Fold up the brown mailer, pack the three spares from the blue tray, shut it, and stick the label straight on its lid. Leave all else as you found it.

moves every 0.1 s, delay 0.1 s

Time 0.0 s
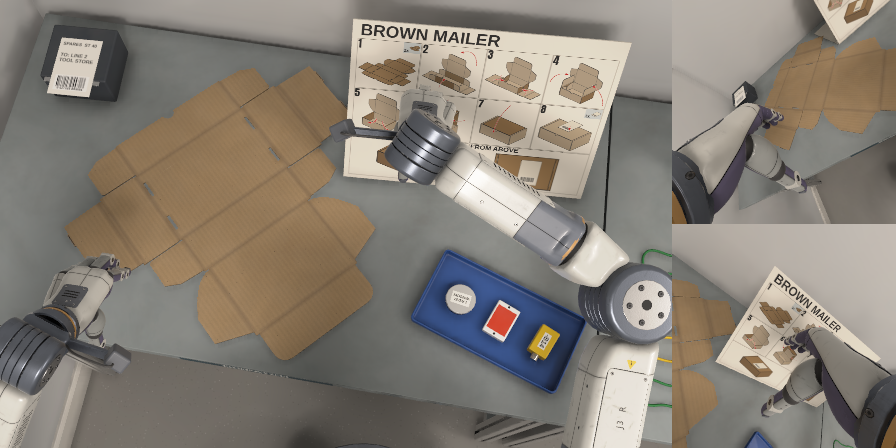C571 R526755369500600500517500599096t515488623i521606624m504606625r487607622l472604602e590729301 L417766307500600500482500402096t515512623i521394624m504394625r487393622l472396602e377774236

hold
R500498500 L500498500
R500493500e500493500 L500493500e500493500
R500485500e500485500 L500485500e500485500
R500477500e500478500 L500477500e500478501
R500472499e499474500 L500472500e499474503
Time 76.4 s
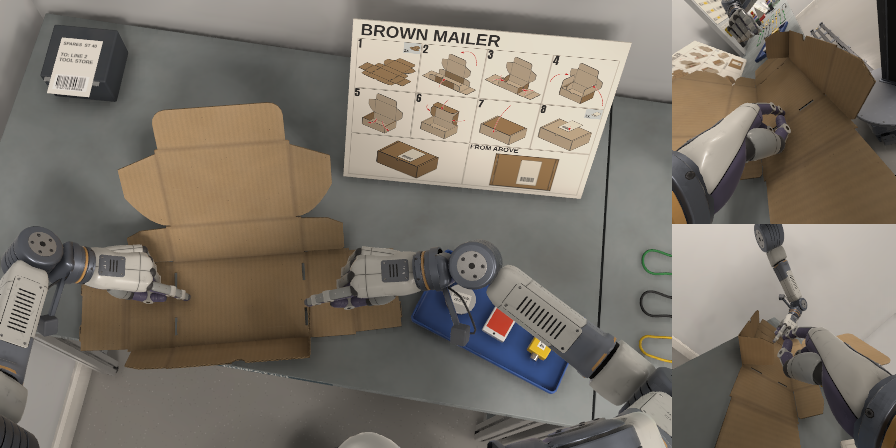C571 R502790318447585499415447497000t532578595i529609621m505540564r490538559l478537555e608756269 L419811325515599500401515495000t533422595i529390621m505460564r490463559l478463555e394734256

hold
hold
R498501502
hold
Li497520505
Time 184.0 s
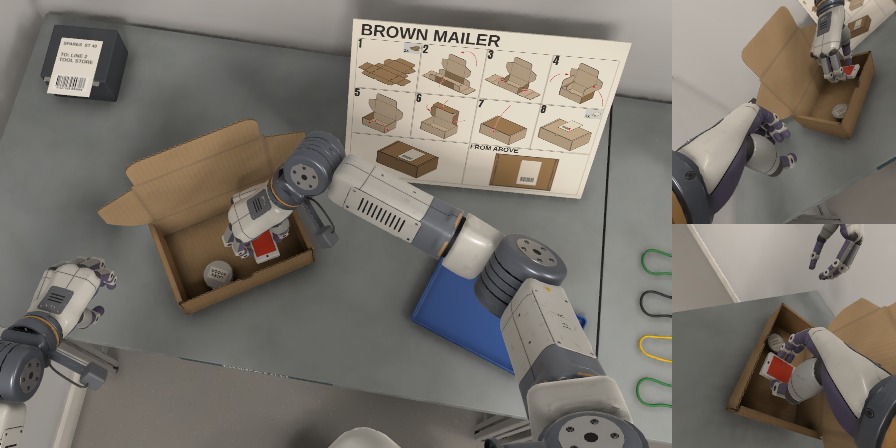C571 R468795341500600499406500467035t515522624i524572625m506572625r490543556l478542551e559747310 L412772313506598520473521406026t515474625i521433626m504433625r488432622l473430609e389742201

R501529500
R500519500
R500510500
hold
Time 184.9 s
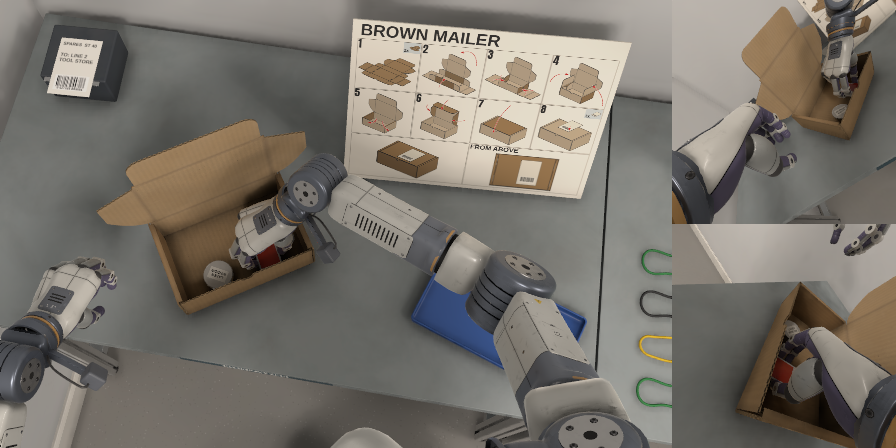C571 R468806341500600500406500467037t515520624i524572625m506573625r490543556l478542551e558749308 L412772313506598520473521406026t515474625i521433626m504433625r488432622l473430609e389742201

Rt500499500i500501500m500501500
Rt500497500i500504500m500504500
Rt500497500i500504500m500504500
hold
Rt500498500r500498503l500499501
Ri500501500m500501500r500498506l501497503
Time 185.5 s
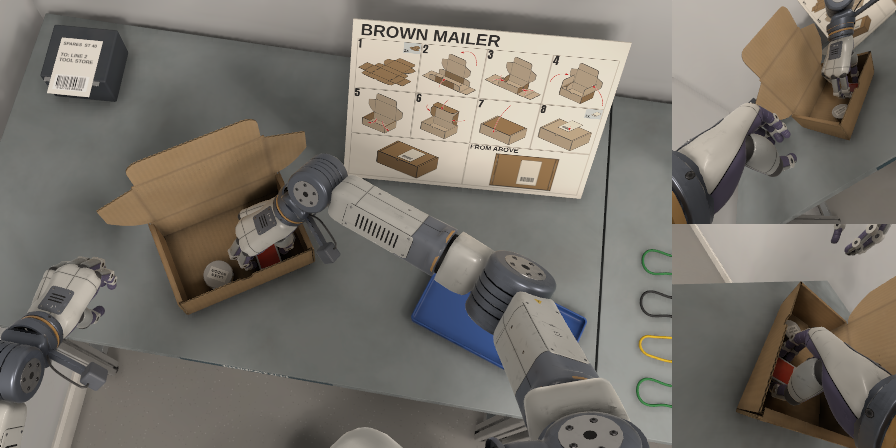C571 R469807341500600500406500467044t515517624i524576625m506577625r490543556l478542551e558749308 L412772313506598520473521406026t515474625i521433626m504433625r488432622l473430609e389742201

Rr500498506l501497504
Rr500500503l501499505
Rr500500502l500500504
Rr500500502l500500503
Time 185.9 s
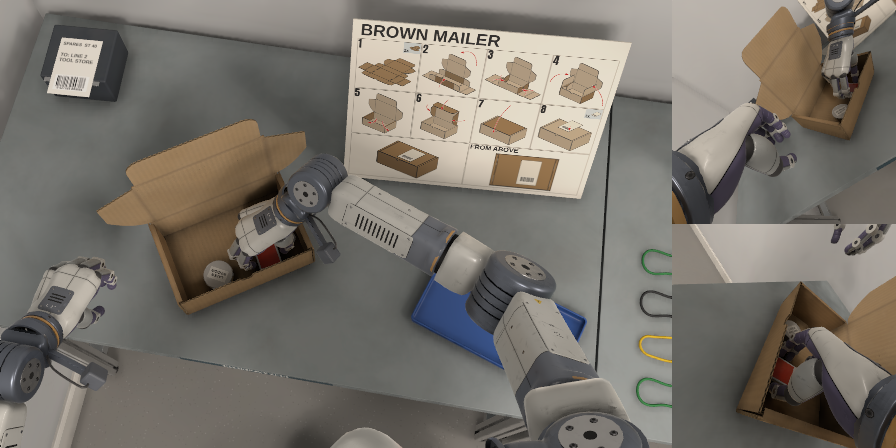C571 R469807341500600500406500467045t515517624i524577625m506577625r490540562l479539556e558749308 L412772313506598520473521406026t515474625i521433626m504433625r488432622l473430609e389742201

Rr500500502
Rt500501500i500499500m500499500r500500503l500500502
R500486500t500503500r500500502l500500501
R500464501t500508499i500497500m500497499r500500499l501500499
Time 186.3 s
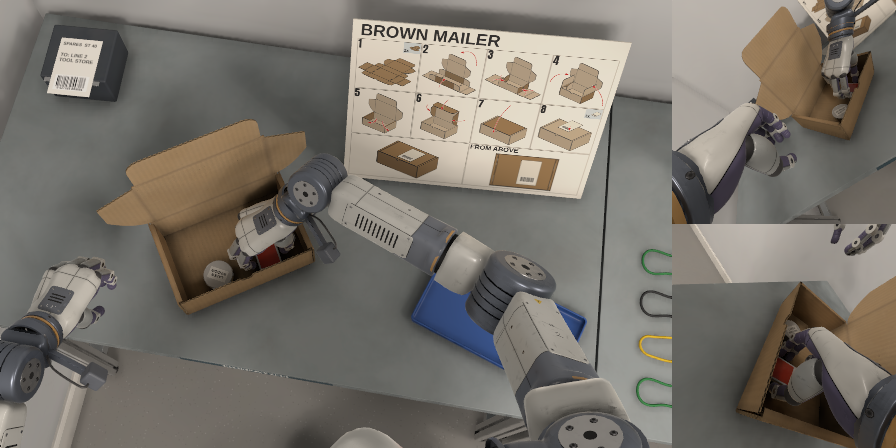C571 R468803341500600500406500467043t515518624i524576625m506577625r490540566l478539559e558749308 L412772313506598520473521406026t515474625i521433626m504433625r488432622l473430609e389742201

R500446501t500503500i500499500m500499500r500500501l501500500
R502441500t500506500i500497500m500497500r500500499l500500499
R513452495500503500500t500496501i500500501m500500501r500500501l500500501
R530467491500507500500i500501500
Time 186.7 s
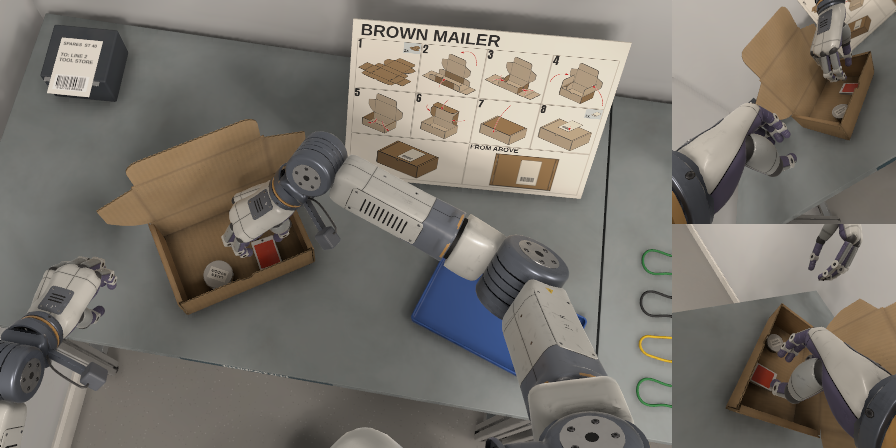C571 R470784340500600500405500468036t515523624i524574625m506574625r490540565l479539559e563744313 L412772313506598520473521406026t515474625i521433626m504433625r488432622l473430609e389742201

R546483485500511500500e554502492
R554494483499512500500
R557499481499513500500
R556500482499513500500
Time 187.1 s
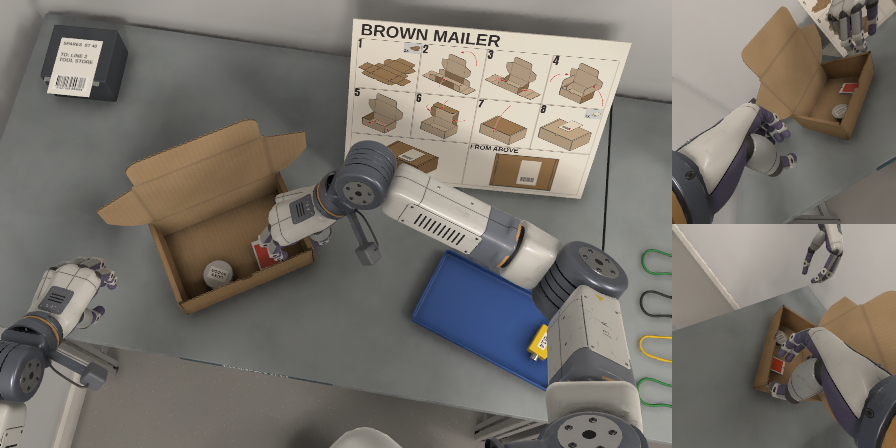C571 R493779333499600500401499486042t515518625i524575625m506575625r490540566l479539560e586745307 L412771313506598520473521406026t515474625i521433626m504433625r488432622l473430609e389742201

R555501481500514499500
R555501482500513499500
R555500482499513500500
R555500482499513500500
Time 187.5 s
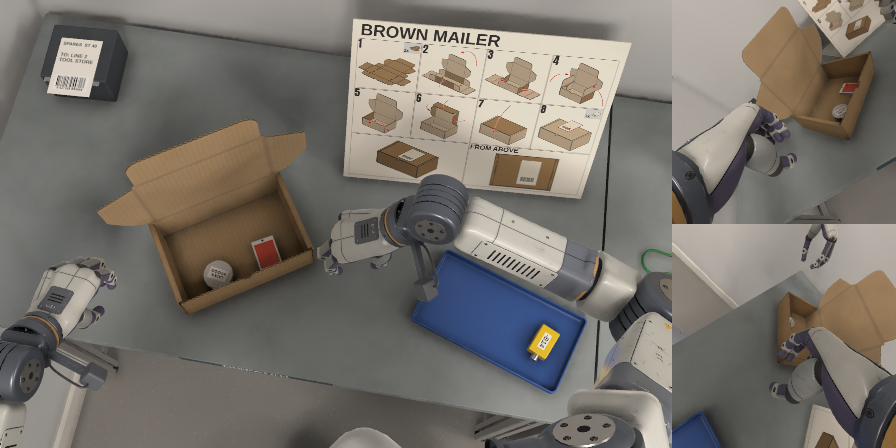C571 R515779326500600500400500505042t515518625i524575625m506575625r490540566l479539560e610740295 L412772313506598520473521406026t515474625i521433626m504433625r488432622l473430609e389742201

R555501482499514500500
R556501482500514500500
R556500482500513500500
R556500482500513499500
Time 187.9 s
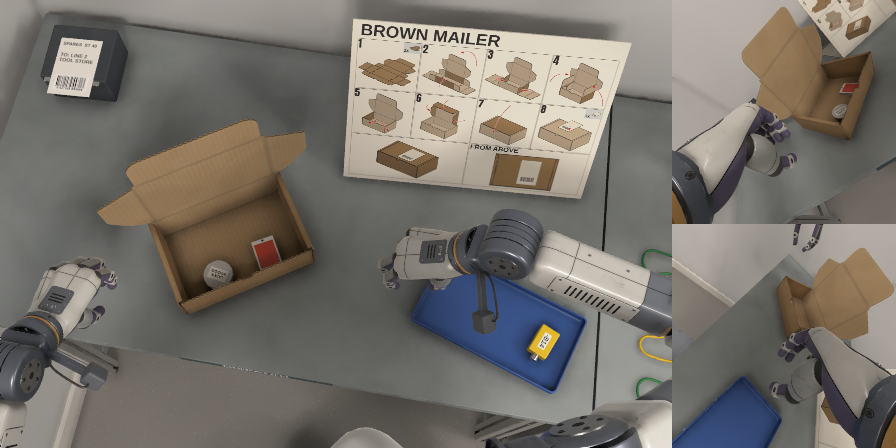C571 R534780319499600500402499521042t515518625i524575625m506575625r490540566l479539560e632723280 L412771313506598520473521406026t515474625i521433626m504433625r488432622l473430609e389742201

R556500482500513499500
R555501482500513499500
R553500483500513500500
R548500484500512500500
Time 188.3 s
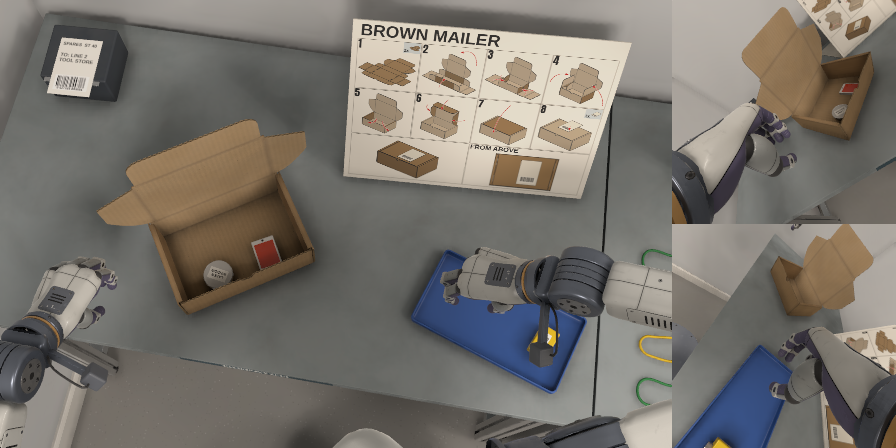C571 R558780311500600501409500541042t515518625i524575625m506575625r490540566l479539560e641685277 L412771313506598520473521406026t515474625i521433626m504433625r488432622l473430609e389742201

R547499485500511500500
R546501485500511500500
R546503485499511500500
R538515486499509500500
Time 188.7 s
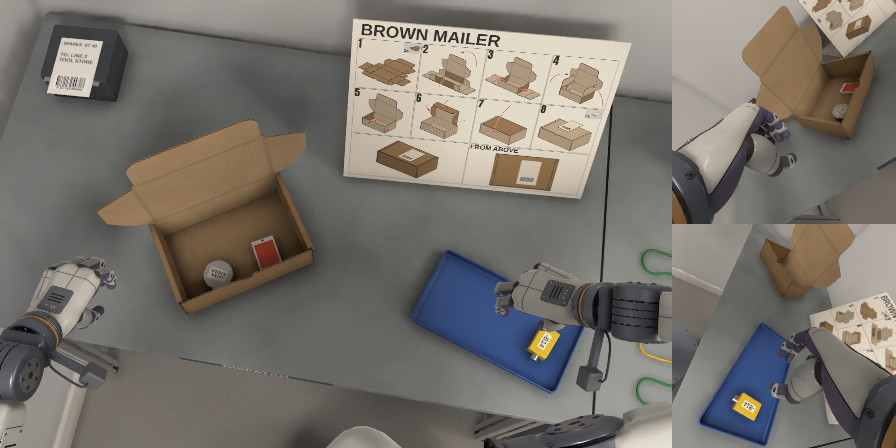C571 R574780306500600501415499552042t515518625i524575625m506575625r490540566l479539560e641669268 L412772313506598520473521406026t515474625i521433626m504433625r488432622l473430609e389742201

R528529490499507500500
R516533493
R508521497
hold
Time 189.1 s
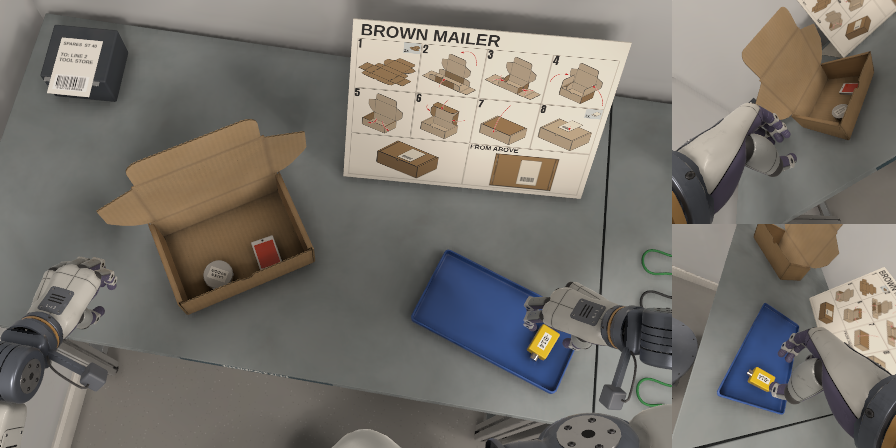C571 R582790303499600500418500557042t515518625i524575625m506575625r490540566l479539560e644677262 L412772313506598520473521406026t515474625i521433626m504433625r488432622l473430609e389742201

hold
hold
hold
hold
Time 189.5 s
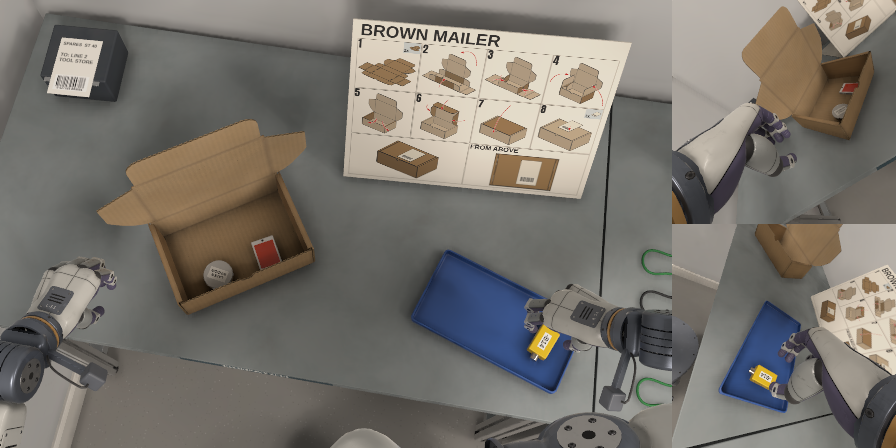C571 R582790303500600500418500557042t515518625i524575625m506575625r490540566l479539560e644677262 L412772313506598520473521406026t515474625i521433626m504433625r488432622l473430609e389742201

R500512500
R500524500
R501530500
R501526500500499500500
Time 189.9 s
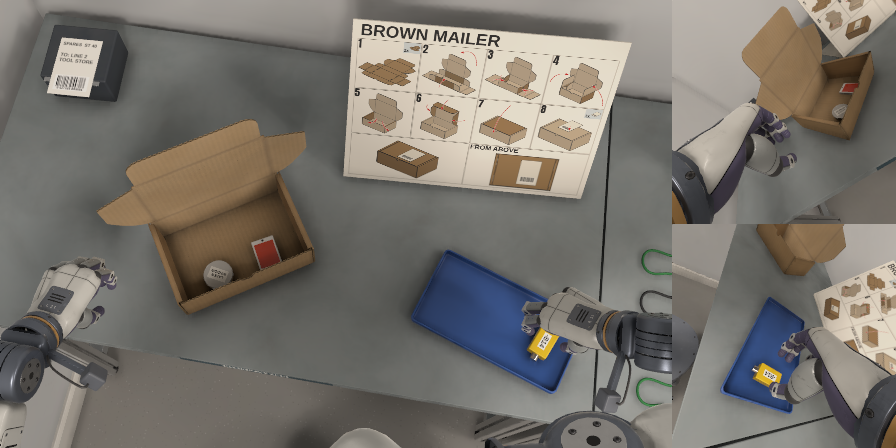C571 R582797303500600500418500557042t515518625i524575625m506575625r490540566l479539560e645685262 L412772313506598520473521406026t515474625i521433626m504433625r488432622l473430609e389742201

R501522500
R500517499
R500513499
R500507499
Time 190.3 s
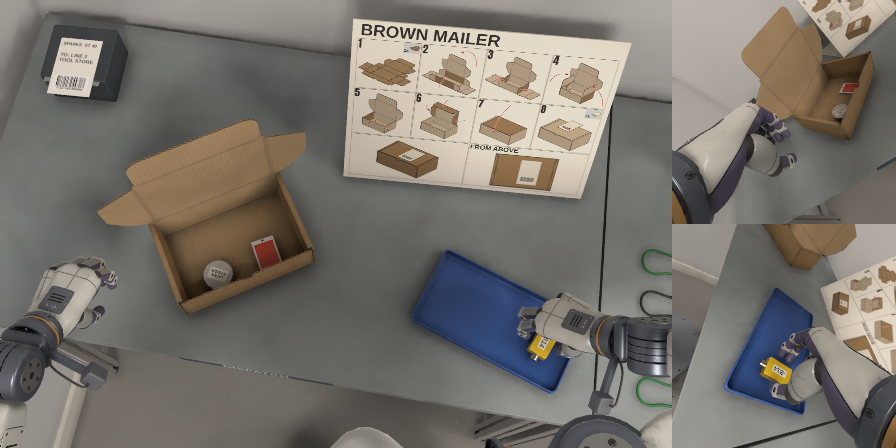C571 R582805303500600500418500557042t515518625i524575625m506575625r490540566l479539560e644691263 L412772313506598520473521406026t515474625i521433626m504433625r488432622l473430609e389742201

R500503500
hold
hold
Rt500503500m500499500
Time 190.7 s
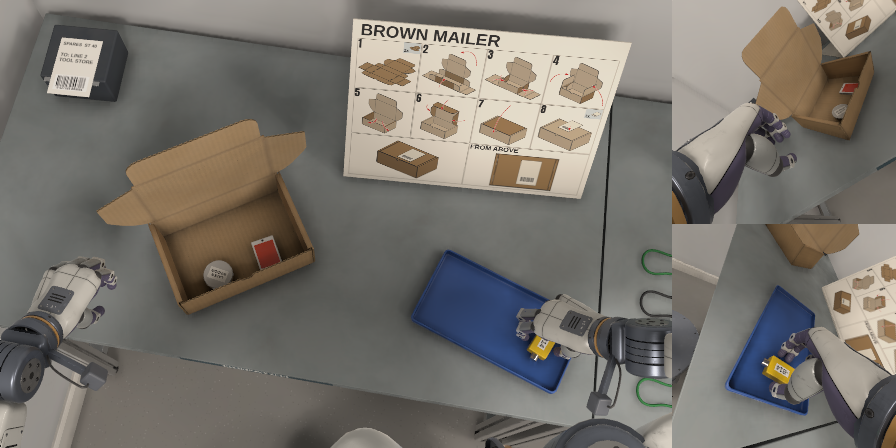C571 R582805303500600500417500556042t515518625i524575625m506575625r490540566l479539560e644692263 L412772313506598520473521406026t515474625i521433626m504433625r488432622l473430609e389742201

Rt500506500i500496500m500495500
Rt500506500
Rt500506500i500496501m500495500
Rt500505500i500496501m500495500
Rt500502500i500495500m500495500
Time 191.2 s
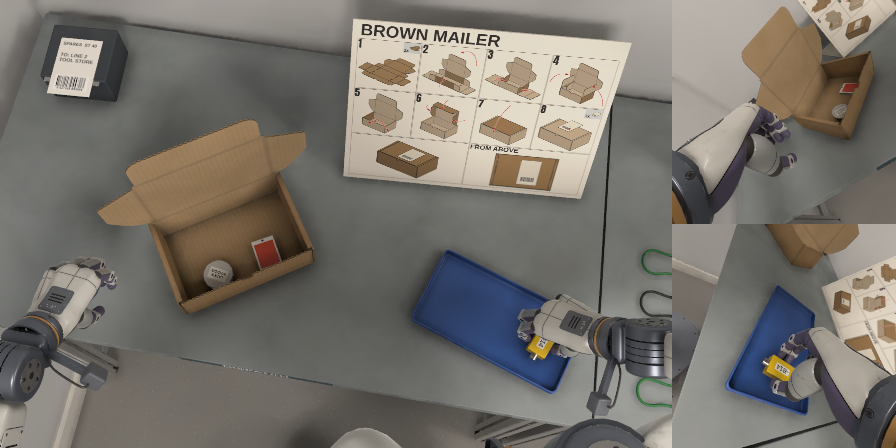C571 R582805303500600500417500556031t515525625i524571626m506570626r490540566l479539560e644692263 L412772313506598520473521406026t515474625i521433626m504433625r488432622l473430609e389742201

Rt500500499i500493499m500500499
Rt500505499i500497499m500498499
Rt501511498i499497499m500497499r500500498l500500498
Rt501516497i499496499m500494499r500500497
